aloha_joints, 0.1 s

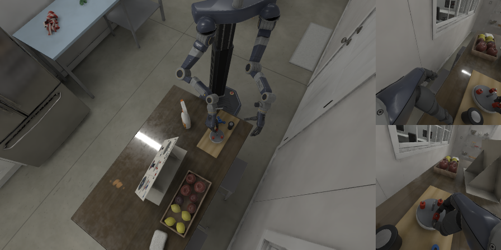R joints 58 46 -87 85 13 -56 87, 600 -262 62, 30 30 -90, 74 -67 3, 5, tips 16 34 124, 16 61 125, 7 45 63, -10 42 56, -22 42 51. L joints -28 50 28 54 4 -63 21, 664 -53 133, -6 -61 -79, -99 -8 14, 96, tips 15 12 123, 21 -106 124, 4 -106 125, -13 -107 122, -28 -104 102. Torso joints 737. Base. Camera 1100 -509 1425, -40 4 -92, 22 97 -6
[-0.497, 0.867, 0.486, 0.950, 0.071, -1.094, 0.373, 1.00, 0.015, 0.012, 0.123, 0.021, -0.106, 0.124, 0.004, -0.106, 0.125, -0.013, -0.107, 0.122, -0.028, -0.104, 0.102, 1.010, 0.802, -1.512, 1.482, 0.224, -0.973, 1.519, 0.05, 0.016, 0.034, 0.124, 0.016, 0.061, 0.125, 0.007, 0.045, 0.063, -0.010, 0.042, 0.056, -0.022, 0.042, 0.051, 0.737, 0.000, 0.000, 0.000]

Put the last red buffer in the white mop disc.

[-0.497, 0.866, 0.487, 0.952, 0.072, -1.095, 0.373, 1.00, 0.015, 0.012, 0.123, 0.021, -0.106, 0.124, 0.004, -0.106, 0.125, -0.013, -0.107, 0.122, -0.028, -0.104, 0.102, 1.009, 0.826, -1.489, 1.521, 0.256, -1.019, 1.501, 0.00, 0.016, 0.045, 0.120, 0.017, 0.050, 0.122, 0.007, 0.045, 0.063, -0.010, 0.041, 0.057, -0.021, 0.042, 0.051, 0.737, 0.000, 0.000, 0.000]
